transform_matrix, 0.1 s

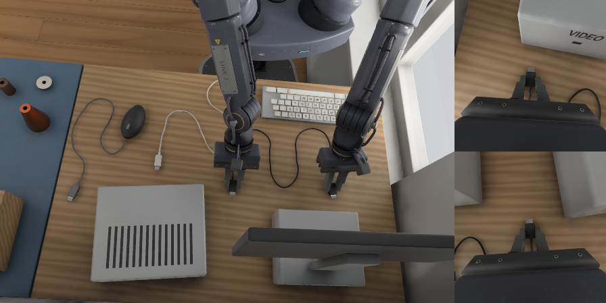R 579 -236 795, 46 -8 -88, -18 -98 0, 20. L 623 30 795, 47 -4 -88, -8 -100 0, 20. Camera 821 -360 1691, -34 13 -93, 15 99 8
right matrix: 0.869 -0.180 0.461 0.579 -0.159 -0.984 -0.085 -0.236 0.468 0.000 -0.884 0.795; gripper: 0.020
left matrix: 0.880 -0.082 0.468 0.623 -0.072 -0.997 -0.039 0.030 0.469 0.000 -0.883 0.795; gripper: 0.020

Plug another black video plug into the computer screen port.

right matrix: 0.870 -0.176 0.461 0.578 -0.155 -0.984 -0.083 -0.239 0.468 0.001 -0.884 0.801; gripper: 0.000
left matrix: 0.879 -0.095 0.467 0.624 -0.084 -0.995 -0.044 0.025 0.469 0.000 -0.883 0.803; gripper: 0.000
